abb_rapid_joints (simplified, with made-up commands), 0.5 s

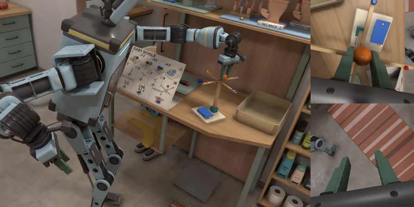R joints 118 141 -83 111 111 -94 121, 116 -609 286, 39 25 -89, 55 -83 1, 42. L joints 107 20 -80 43 -97 99 150, 645 247 275, 0 0 -100, -79 -61 0, 29. Torso joints 486. Base. Camera 436 -1163 900, -10 84 -53, 98 17 8
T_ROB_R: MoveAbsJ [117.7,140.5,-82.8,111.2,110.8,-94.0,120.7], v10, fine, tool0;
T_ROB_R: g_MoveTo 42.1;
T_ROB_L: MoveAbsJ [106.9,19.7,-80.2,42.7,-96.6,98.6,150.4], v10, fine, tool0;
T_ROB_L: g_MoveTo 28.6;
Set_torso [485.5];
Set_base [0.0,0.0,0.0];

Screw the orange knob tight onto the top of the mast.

T_ROB_L: MoveAbsJ [106.8,19.8,-80.3,42.8,-96.7,98.5,150.1], v10, fine, tool0;
T_ROB_L: g_MoveTo 0.0;
Set_base [0.1,0.2,0.0];
